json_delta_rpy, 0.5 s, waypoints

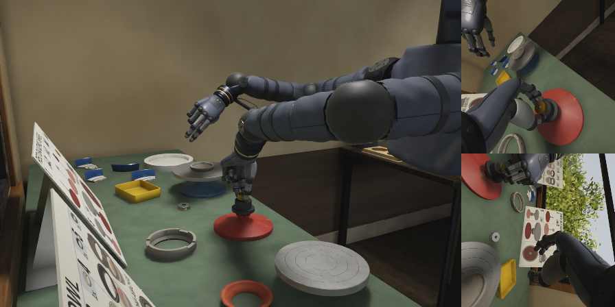R 620 -337 209, 65 -13 -75, 28 96 7, 44, tips 15 17 124, 24 76 125, 6 76 125, -10 41 65, -22 39 59. L 500 -105 97, 0 1 -100, -21 98 1, 22, tips 14 -27 124, 24 -64 126, 6 -64 125, -10 -40 60, -21 -40 54. Base. Camera 644 800 434, -12 -96 -24, -99 12 0

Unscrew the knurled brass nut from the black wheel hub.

{"right": {"position": {"x": 0.2, "y": -0.1, "z": -0.6}, "rotation": {"roll": -0.2, "pitch": -0.1, "yaw": 0.1}, "thumb": {"thumb_x": 0.1, "thumb_y": 0.4, "thumb_z": -0.4}, "index": {"index_x": 0.0, "index_y": 0.7, "index_z": -0.1}, "middle": {"middle_x": 0.0, "middle_y": 0.8, "middle_z": -0.6}, "ring": {"ring_x": 0.0, "ring_y": 0.0, "ring_z": -0.2}, "little": {"little_x": 0.3, "little_y": 0.0, "little_z": -0.7}}, "left": {"position": {"x": -0.1, "y": -0.9, "z": 0.3}, "rotation": {"roll": -0.3, "pitch": 0.2, "yaw": 43.2}, "grip": 0.08, "thumb": {"thumb_x": 3.8, "thumb_y": -16.0, "thumb_z": -4.0}, "index": {"index_x": -1.3, "index_y": 9.4, "index_z": -2.9}, "middle": {"middle_x": 0.0, "middle_y": 7.8, "middle_z": -2.9}, "ring": {"ring_x": -0.4, "ring_y": -1.3, "ring_z": -3.7}, "little": {"little_x": -0.2, "little_y": -0.5, "little_z": -2.7}}}
